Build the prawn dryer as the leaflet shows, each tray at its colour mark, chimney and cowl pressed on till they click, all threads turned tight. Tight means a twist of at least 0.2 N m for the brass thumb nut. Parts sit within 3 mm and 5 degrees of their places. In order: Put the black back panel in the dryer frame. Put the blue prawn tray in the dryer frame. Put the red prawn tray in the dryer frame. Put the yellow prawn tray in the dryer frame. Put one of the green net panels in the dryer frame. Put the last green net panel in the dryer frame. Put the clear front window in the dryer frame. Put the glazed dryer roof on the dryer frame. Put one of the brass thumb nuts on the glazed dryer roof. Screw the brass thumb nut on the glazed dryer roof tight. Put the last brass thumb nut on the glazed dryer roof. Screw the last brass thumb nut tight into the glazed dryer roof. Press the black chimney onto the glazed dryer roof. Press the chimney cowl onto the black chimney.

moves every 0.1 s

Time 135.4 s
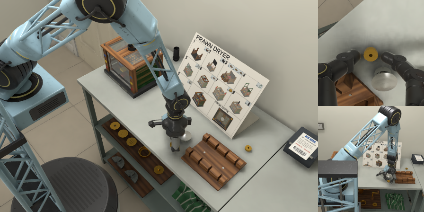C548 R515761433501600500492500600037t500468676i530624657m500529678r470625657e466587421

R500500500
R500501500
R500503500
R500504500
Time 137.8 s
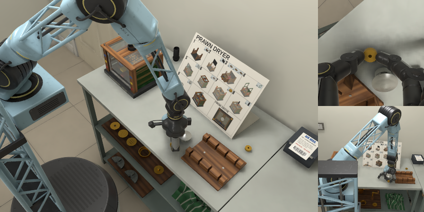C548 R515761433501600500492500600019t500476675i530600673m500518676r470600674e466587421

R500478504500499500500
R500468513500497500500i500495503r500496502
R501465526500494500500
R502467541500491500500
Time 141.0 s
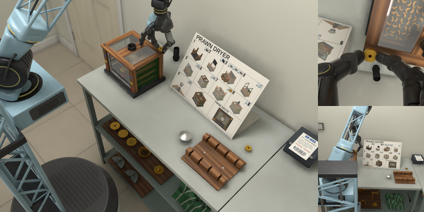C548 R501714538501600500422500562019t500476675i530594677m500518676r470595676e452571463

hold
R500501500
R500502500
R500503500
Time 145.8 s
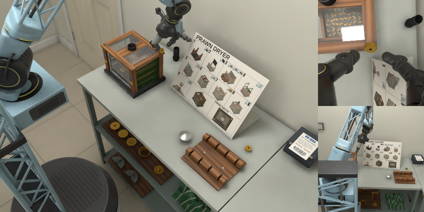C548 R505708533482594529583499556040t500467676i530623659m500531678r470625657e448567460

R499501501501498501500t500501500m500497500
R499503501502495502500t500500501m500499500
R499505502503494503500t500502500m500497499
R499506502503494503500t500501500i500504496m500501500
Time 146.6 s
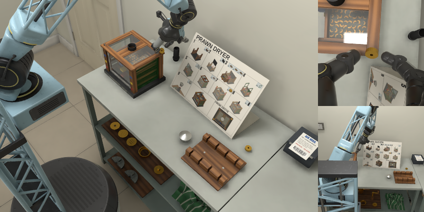C548 R503712534470590533574500567038t500468676i530622659m500529678r470625657e456573456

R499506502505498504500
R499506501505500504500e514513485
R500506500506502505500e514513483
R500506500506503505500
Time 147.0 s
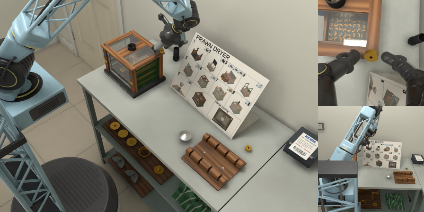C548 R503715535465585539574500567038t500468676i530622659m500529678r470625657e461578452

R500506500507503506500
R500506499507503506500
R500505499505503504500
hold
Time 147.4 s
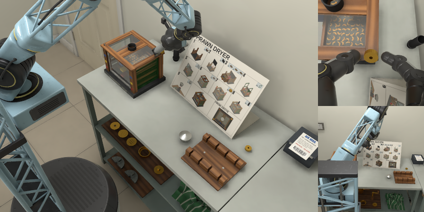C548 R503717535461579547577500564038t500468676i530622659m500529678r470625657e466583446

hold
hold
hold
R501501500t500503500i500503498m500497500
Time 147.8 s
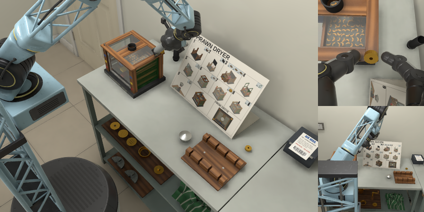C548 R503717535462579547577500564038t500468676i530622659m500529678r470625657e466583446

Rt500504499i500502498m500495499r500499501
R502501500t500510497i500498501m500486496r500496504
Rt500517495i500493506m500477492r500492506
Rt500519494i500492506m500475490r500491508
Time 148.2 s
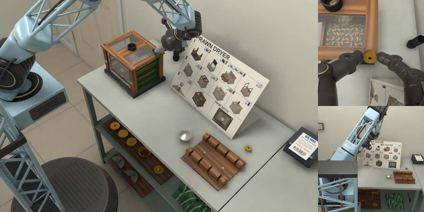C548 R503717535461579547577500564022t500475674i530620661m500520675r470619662e466583446

Rt500515496i500492506m500481493r500492506
Rt500508498i500492506m500489497r500492506
Ri500492505r500492506
Rt500506499i500492505r500492505
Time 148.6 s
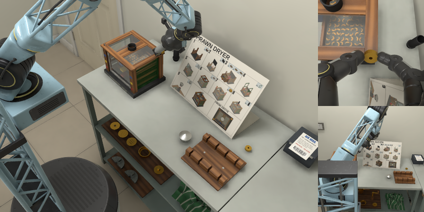C548 R503717535462579547577500564022t500476674i530610668m500521676r470611668e466583446

Ri500492505r500492505
Rt500508498i500492505m500487496r500495503
Rt500510497i500492505m500484495r500494503
R499500500t500513496i500493504m500480493
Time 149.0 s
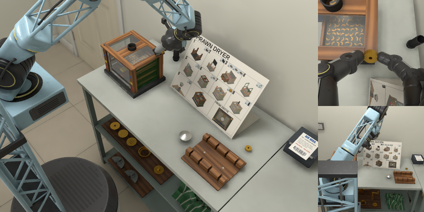C548 R503717535462579547577500564021t500476675i530600674m500520677r470602673e466583446

R500497500t500515495i500496502m500478491
R500494500t500516494m500475489r500496502
R500492501495503499500i500499500r500496502
R499492502490505498500t500517494i500498500m500474489r500496502
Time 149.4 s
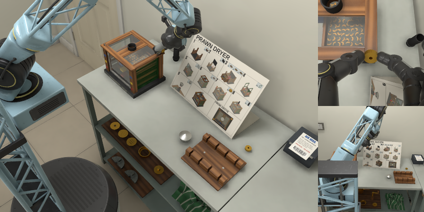C548 R504714535463582545579502561020t500477675i530597676m500520677r470598675e464581447

R497494504486507497500r500497501
R497496504485508497500i500498501
R497497505484508496500
R497497505484507496500
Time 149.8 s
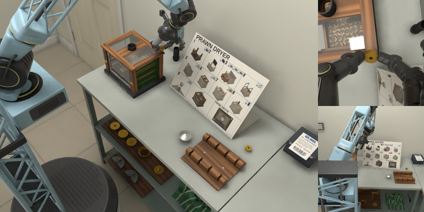C548 R503713536471591530585510551020t500477675i530595676m500520677r470595676e456574459

R497498505484508495500
R498499504484508494500
R498499503484509494500
R498499504485509494500
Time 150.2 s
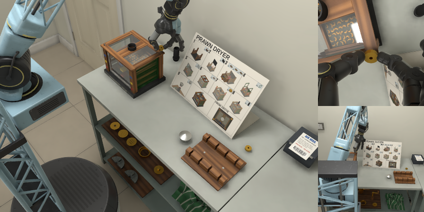C548 R502713537481597513592513537020t500477675i530595676m500520677r470595676e448569473

R498500503485509493500
R498502502485508492500
R498502503485508492500
R498501503485509493500
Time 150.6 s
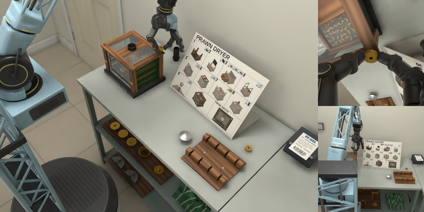C548 R501713538491599495597510523020t500477675i530595676m500520677r470595676e440568486

R499501503485509493500m500473488r500499500
R499502503486508493500
R499501502491505495500
hold
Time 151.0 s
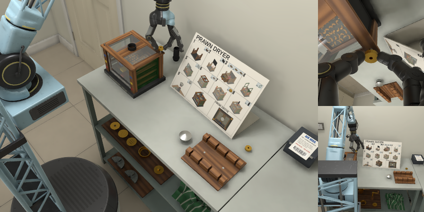C548 R501713539497598481599505512020t500477675i530595676m500520677r470594676e435570497

Rt500514495m500476490
Rt500508498i500498500m500484494r500499501
R500501501t500505499i500499500m500488496
R499502501
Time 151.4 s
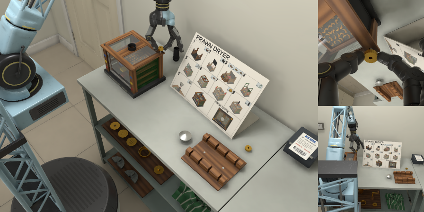C548 R501714539497598481599505512021t500476675i530593677m500520677r470594677e434570498

R499503500t500507498r500501500
Ri500501500
R500501500
hold
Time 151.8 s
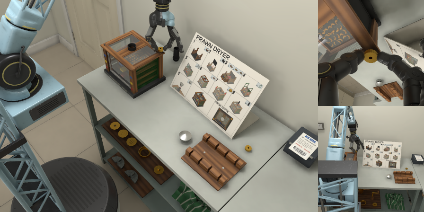C548 R501715539497598481599505512022t500476676i530594676m500520677r470595677e435570498

hold
hold
R500500500
hold
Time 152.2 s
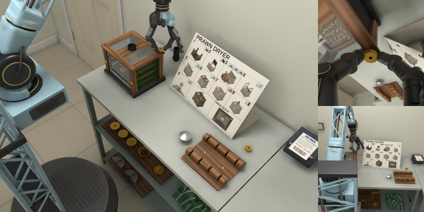C548 R501715539497598481599505512022t500476676i530594677m500520677r470595677e435570498

R501501500
R500502500
hold
R500501500
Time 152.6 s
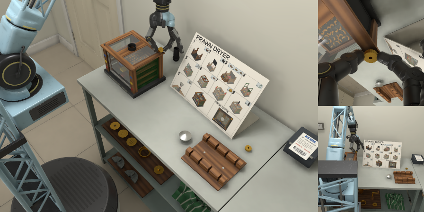C548 R501715539497598481599505512021t500476676i530594677m500520677r470595677e435571498

R500501500
R500502500
R500499500t500508497m500487495
Rt500507498m500489496
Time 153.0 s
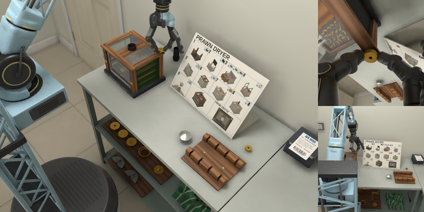C548 R501715539497598481599505512021t500476676i530594677m500520677r470595677e435571499

hold
hold
hold
hold
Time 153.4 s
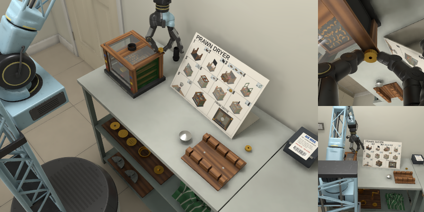C548 R501715539497598481599505512022t500476676i530594677m500520677r470595677e435571499

Rt500505499m500493498
Rt500501500m500499500
Rt500499500m500501500
R500500499
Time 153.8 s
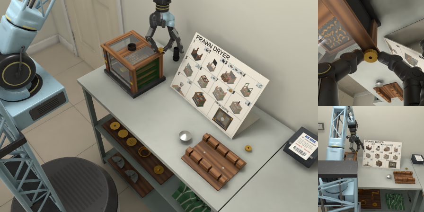C548 R501715539497598481599505512024t500474676i530594677m500522677r470595677e435571499

Rt500499500m500501500
Rt500499500
Rt500497500m500502500
hold
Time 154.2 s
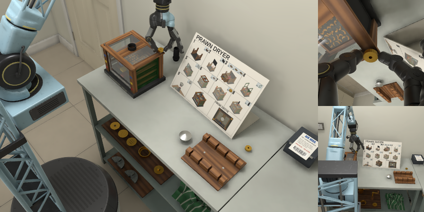C548 R501715539497598481599505512027t500473676i530594677m500523677r470595677e435571498

hold
Ri500514493m500502500r500513493
R500499500502498500500i500517491r500517491
R500499499507493499500i500521487m500502501r500519489
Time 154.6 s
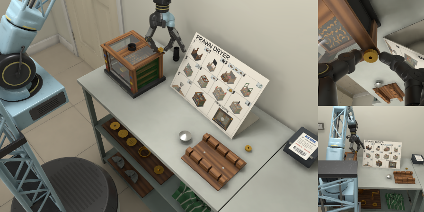C548 R501715539498598482599505514031t500471676i530607670m500525677r470608670e435570498

R500499497512490499500i500518487r500515490
R500499495514488499500i500513490r500513490
R500499496513482499500t500501500i500509492r500510491
R500499498508468500500r500505496
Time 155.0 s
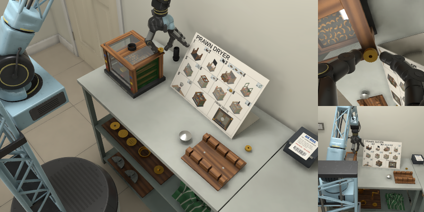C548 R501715538501600498595500532032t500471676i530622659m500526678r470620661e436566487

R500499500503455501500m500499500r500505496
R500500500500450501500
R500500500500450500500
R499499500500450500500
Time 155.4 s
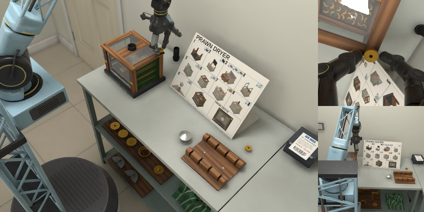C548 R501715538501600501546499589030t500472676i530624657m500525678r470623658e440566479

R500500500500449500500
R500501500500449500500
R500500499500449500500e516506478
R500499499500450500500
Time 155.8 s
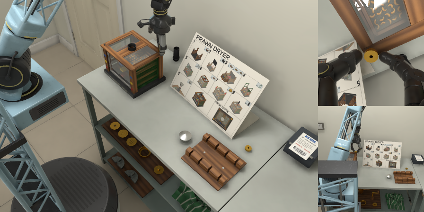C548 R501715538501600501473500596030t500472676i530624657m500525678r470623658e446568471

R500500499500450500500
R500501500500450501500
R500500500500457501500
R501500500500476500500
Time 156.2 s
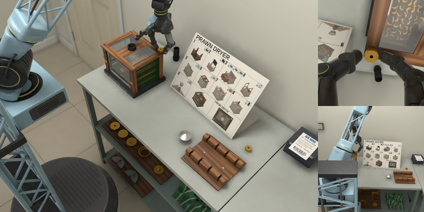C548 R501715537500600501420500560030t500472676i530624657m500525678r470623658e452571463

hold
R499500501
hold
Rt500503500m500497500
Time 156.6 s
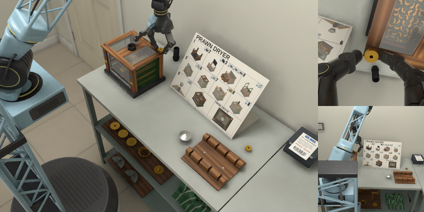C548 R501715538501600501419500559030t500472676i530624657m500525678r470623658e453571463

Rt500502499i500500501m500497499r500501499
R499500500500508500500t500506498i500499502m500492497r500499500
R499500500500527500500t500502500i500500501m500498500r500502498
R499500500500544500500t500502499i500499501m500496499r500502498
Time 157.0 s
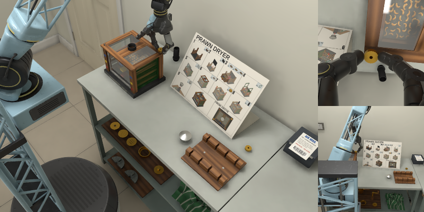C548 R501715538501600501436500577025t500475675i530625657m500523678r470620661e451570465

R500499501500551500500t500506499i500497503m500489497r500501499
R501499500500552500500t500511496i500493506m500482493r500496503
R501500500500552500500t500511496i500490508r500493506
R500500500500552500500t500511497m500483494r500493505
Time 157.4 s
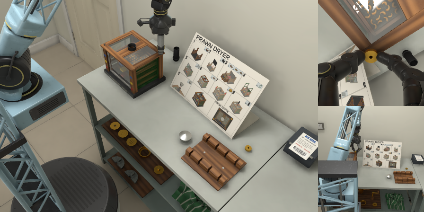C548 R501715538501600501507499600020t500477675i530616664m500520677r470614666e445567473

R500500499500552500500t500510497i500492506r500495503e488496516
R500500499500552500500i500492505m500483494r500496503
R500500499500551500500i500492505r500493504
R500500500500551500500t500508497i500493504m500485494r500493504
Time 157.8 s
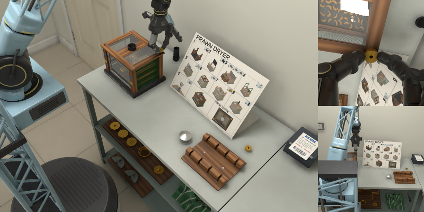C548 R501715538501600501573499569020t500478675i530607670m500521677r470607671e440566480

R501500499500552500500t500507498i500493504m500487496r500497502
R501501499500552500500i500493504r500496502
R500501499500551500500t500506498i500494503r500496502
R500501499500551500500i500495502m500488496r500497501
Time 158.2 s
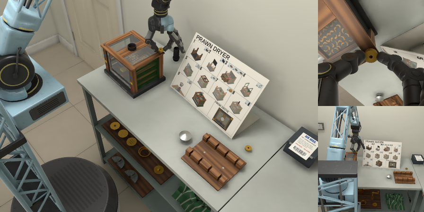C548 R501715538501600501600499501020t500477675i530600674m500520677r470601674e434565488

R500501499499552500500t500505498i500498501m500491497r500499501
R500501499499552500500t500502499i500501500m500497499r500501500
R500502499500550500500t500501500i500503499m500501500r500501499
R500501499500522500500t500499500
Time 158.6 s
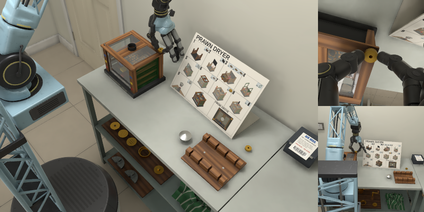C548 R501715538500600501576500435022t500476675i530600674m500521678r470602674e429565495

R500501500500482500500m500501500r500501499e506500491
R501501500500455500500t500499500m500501500
R500500499500447500500t500499500
R500499500500447499500
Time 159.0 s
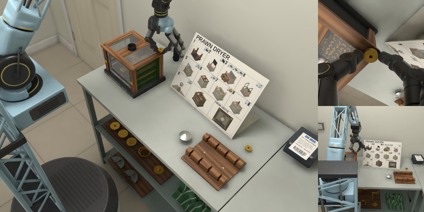C548 R501716538501600500600499490026t500474676i530601674m500523678r470603673e433565491

R500499500500448500500
R500499500500448500500
R500500500500448500500i500508495r500507496
R499500500500449500500t500499500i500514491m500501500r500512492
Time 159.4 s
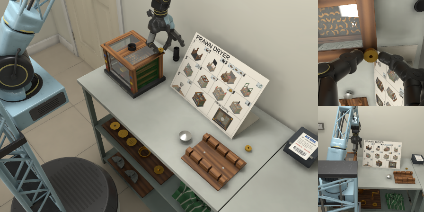C548 R501715538501600500579499561026t500474676i530604672m500523678r470606671e437565484

R499500500500449501500
R500500500500448501500r500507495e516504478
R500500500500448500500i500505496r500505496
R500500499500449500500i500507495r500507495
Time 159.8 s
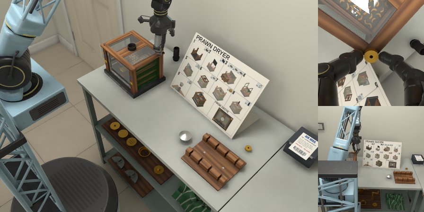C548 R501715538501600500516500599027t500474676i530615665m500524678r470616664e443567475

R499500500500449500500i500507494r500507495
R500500500500449500500
R500500500500448500500t500502500i500504496m500498500r500504496
R500500500500448501500m500497500
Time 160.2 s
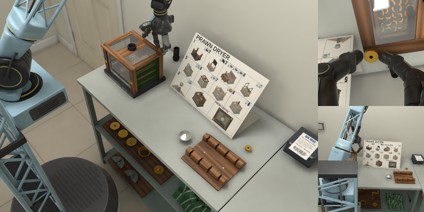C548 R501715538501600500444500583026t500474676i530618663m500524678r470622659e449569468

R500500500500458501500t500501500m500499500
R501500500500495500500t500501500m500498500
R499500500500531500500t500505498i500502498m500491497r500502498e493495509
R499500501500549500500t500511497i500498501m500483494r500498501
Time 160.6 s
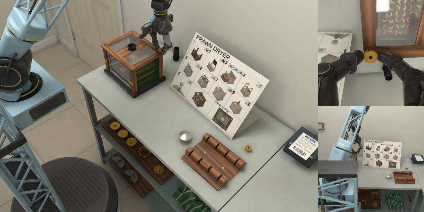C548 R500715538500600500448500586023t500475675i530619662m500521678r470619662e450570466

R501500500500553500500t500512496i500494504m500482493r500495504
R501500500500553500500t500512496i500494505r500494505
R500500500500552500500i500496503r500496503
R501500500500552500500i500498501r500497502
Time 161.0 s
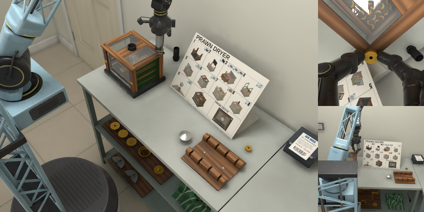C548 R501716538500600501512499599021t500477675i530611669m500521677r470612668e445567474

R501500499500552500500i500498501m500483494r500497502
R501500499500552500500i500498501
R501500499500551500500i500495503r500497502
R501500499499551500500
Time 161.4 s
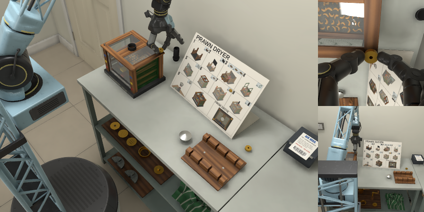C548 R501716538500600501577499564021t500477675i530608670m500521677r470609670e439566482

R501500499499552500500i500495503
R500501499499552500500
R500501498500551499500i500497501e489499515
R500501498500551499500t500510497i500498501m500485495
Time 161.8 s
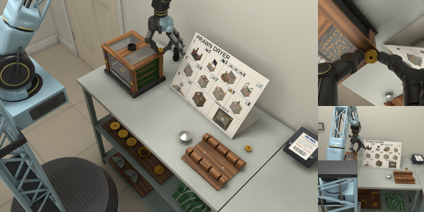C548 R501716538501600501599499486021t500477675i530602673m500521677r470607671e434565489

R500501498500552500500t500504499i500501500m500493498
R500501498499552501500t500500499i500502499m500501500
R499501499499540500500t500499500
R499501499500520500500m500501500
